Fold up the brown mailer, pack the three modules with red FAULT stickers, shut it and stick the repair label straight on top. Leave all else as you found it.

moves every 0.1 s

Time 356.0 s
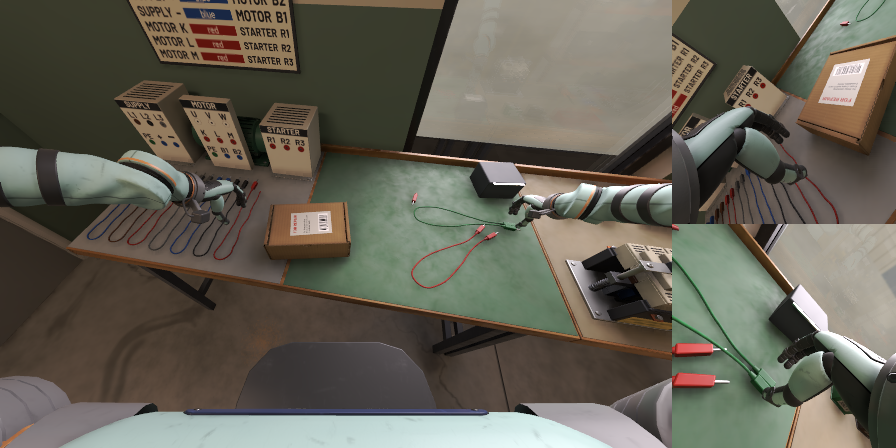C553 R638635354500600500516500599039t512514604i518565606m504566606e621541279 L439603335500600500462500408044t513489604i518432605m503432605e379523273 E500550

R501519498500502500500t500502500i500498500
R500515498t500504500i500497500
R500510499t500501500m500498500
R499505499t500504500i500495500m500496500
R499502499i500495500m500496500 L499499499
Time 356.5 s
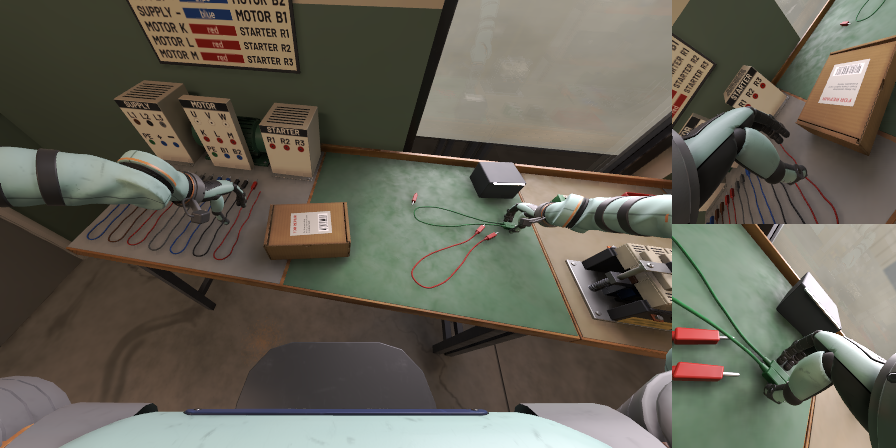C553 R638642354500600500518500598030t513518604i518560605m504561605e620547280 L439603335500600501462500408044t513489604i518432605m503432605e379523273 E500550

Rt500503500i500495500m500496500
Rt500503500m500496500
Rt500501500m500500501
Rt500506499i500495499m500499500
Rt501511498i500492498m500497499
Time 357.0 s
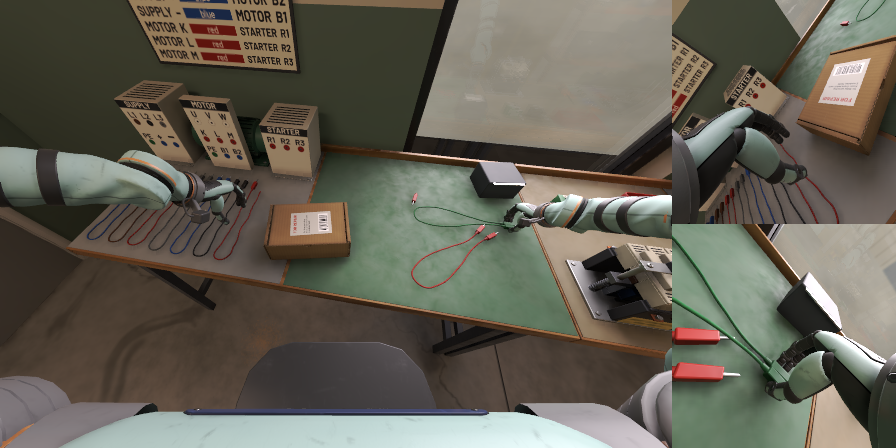C553 R638643354500600500518500598023t513521604i518556605m504558605e620548280 L439603335500600500462500408044t513489604i518432605m503432605e379523273 E500550

Rt501513497i500490497m500496498
Rt501512497m500496499
Rt501512497i499490497m500496499
hold
hold
